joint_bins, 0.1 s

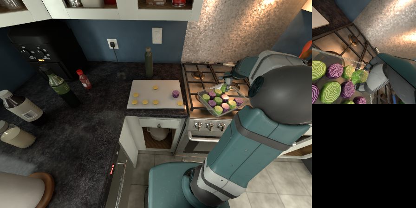R joints 28 12 105 25 -19, 555 -258 1064, -5 -20 -98, 98 -21 -1, 24, tips 15 19 125, 15 73 125, 6 45 64. Torso joints 592. Base. Head 0 50. Camera 17 173 1539, 64 0 -77, 0 -100 0

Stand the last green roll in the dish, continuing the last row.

132 134 125 123 130 25 128 128 128 128 128 128 128 128 128 128 128 128 128 128 128
